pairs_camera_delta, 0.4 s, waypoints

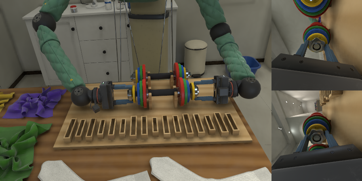R -23 15 982, 100 -5 -6, 7 91 41, 55. L 254 1 968, -100 5 6, 6 97 24, 55. Camera 613, -7 -84 -54

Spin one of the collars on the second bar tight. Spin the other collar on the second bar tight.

R: position x=+0 y=+0 z=+0 rotation rx=-5.2 ry=+0.1 rz=+0.1 grip=+10 | L: position x=-1 y=+0 z=-2 rotation rx=+5.6 ry=-0.5 rz=+0.0 grip=+10
